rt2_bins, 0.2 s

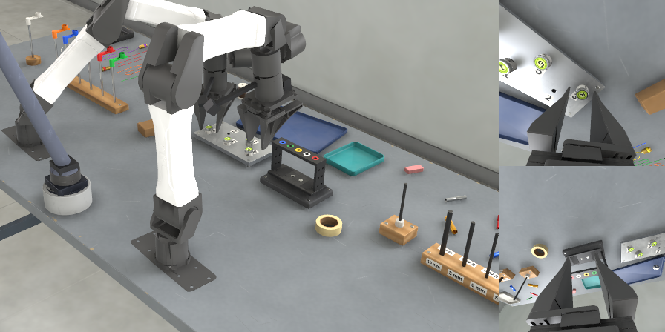R 308 -255 160, 16 0 -99, 1 100 0, 42. L 417 45 32, 1 0 -100, -52 85 -1, 40. Camera -579 -1245 885, 57 65 -51, 76 -65 3

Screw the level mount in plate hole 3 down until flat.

0 128 128 128 128 128 128 112 130 127 130 126 128 215 119
